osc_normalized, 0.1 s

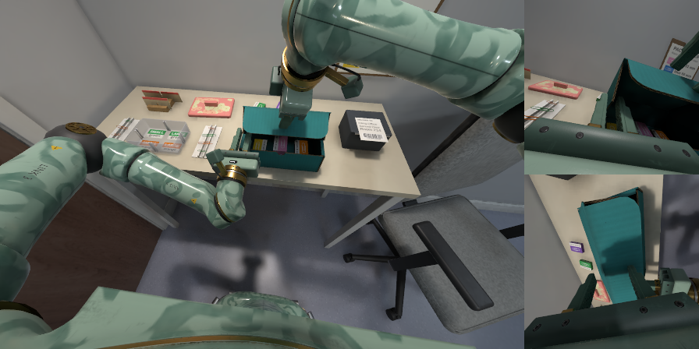R 553 0 185, 43 13 -89, -90 -2 -44, 56. L 553 102 103, 99 -2 11, -3 -100 6, 16. Base. Camera 203 9 435, 56 7 -83, 12 -99 0

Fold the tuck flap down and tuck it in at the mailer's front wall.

[0.000, 0.000, 0.000, 0.000, 0.000, 0.000, -0.02, -0.026, 0.078, 0.003, 0.017, 0.007, 0.031, 0.71, 0.000, 0.000, 0.000]
